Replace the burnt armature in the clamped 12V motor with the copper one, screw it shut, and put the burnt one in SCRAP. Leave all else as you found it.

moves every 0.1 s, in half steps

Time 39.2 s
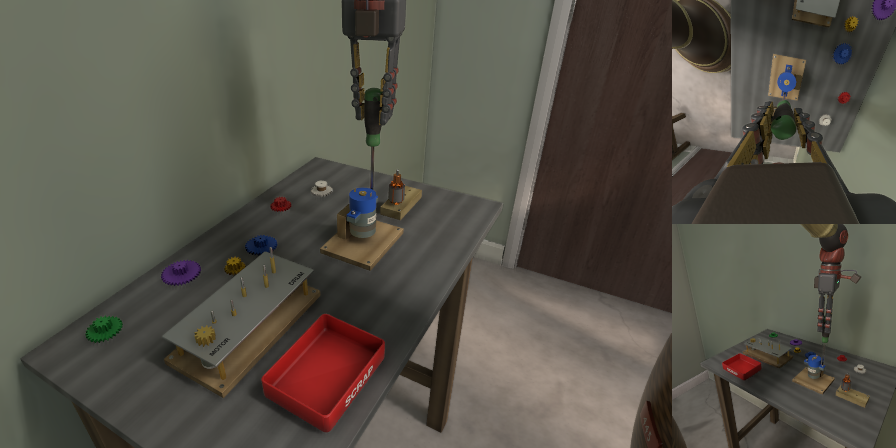C534 R510576448500600499403500525032e573464376

R501498498502378501500
R501498498502386501500
R503498497502426501500
R503498497502470501500
hold
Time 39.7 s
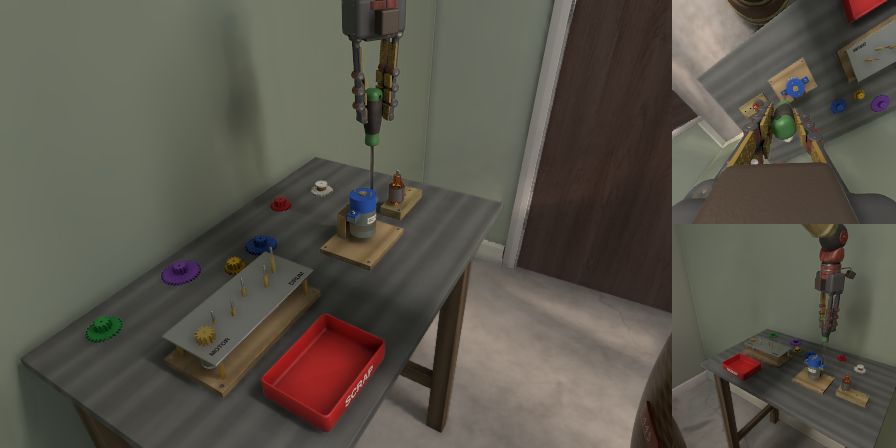C534 R510576448500600500412500453032e574464376

hold
R503492497
R501486496500510500500
R501484496500548500500
R501488496500590500500
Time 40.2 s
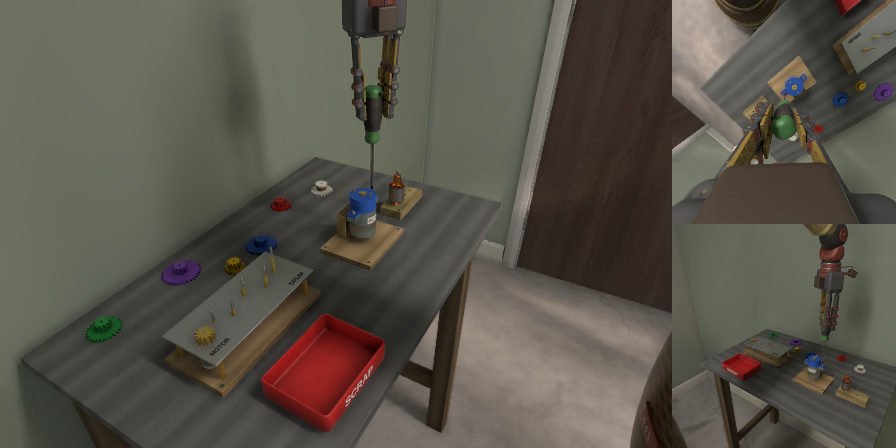C534 R510575448500600500404500471032e574463375

R501494496500616500500
R501496496500620500500
R500496497500620500500
R500496497500620500500
R500494497500620500500
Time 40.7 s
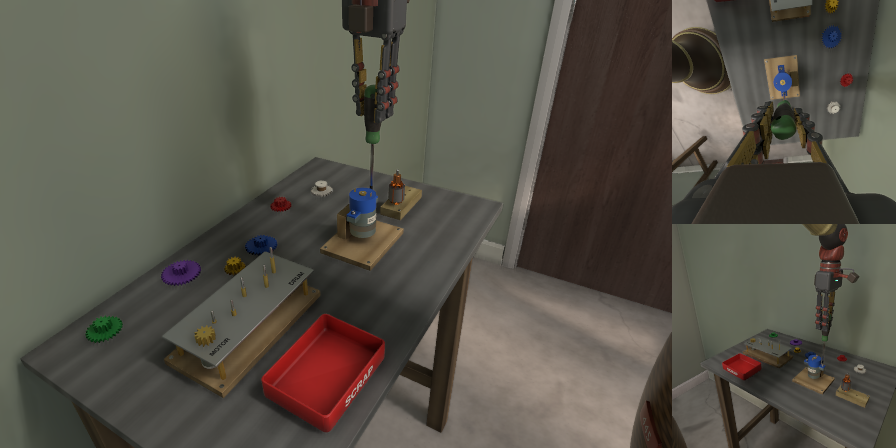C534 R510575447499600500427500568032e574463375

R500494497500620500500
R500496497500620500500
R500496500500620500500
R500496500500620500500
R501496498500620500500
